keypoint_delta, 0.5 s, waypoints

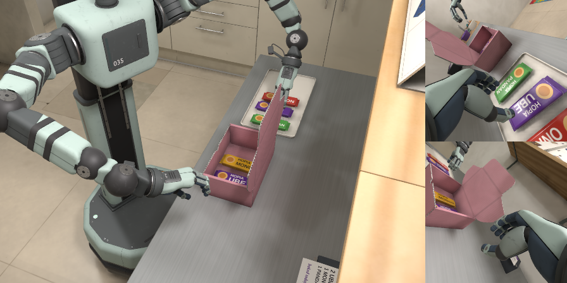R -51 791 657, 41 90 14, 85 -43 30, 30, tips 13 18 104, 18 60 105, 3 60 105, -10 61 102. L 219 882 1132, 0 100 -1, 37 0 93, 52, tips 13 -6 104, 18 -72 105, 4 -71 105, -10 -72 102. Base. Camera 1779, -1 69 72, 100 1 0

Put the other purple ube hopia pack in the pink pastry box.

R500500500496502499504498501t500500500i500500500m500500500 L488544525505500503496500497t500501500i500500500m500498500r500498500 B500500500
